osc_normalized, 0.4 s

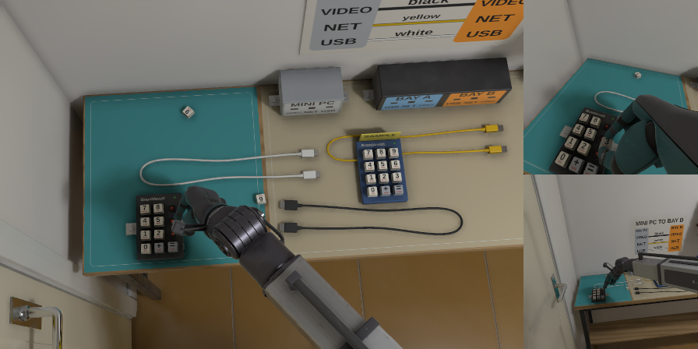R 690 330 69, -8 57 -82, 92 -27 -28, 0, tips 15 35 121, 17 62 122, 7 33 71, -8 29 64, -17 30 57. Base. Camera 384 285 1340, 26 -10 -96, -34 -94 1

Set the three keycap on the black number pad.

[-0.003, 0.020, -0.013, 0.000, 0.000, 0.000, 1.00, 0.000, 0.000, 0.000, 0.000, 0.000, 0.000, 0.000, 0.000, 0.000, 0.000, 0.000, 0.000, 0.000, 0.000, 0.000, 0.000, 0.000, 0.000]
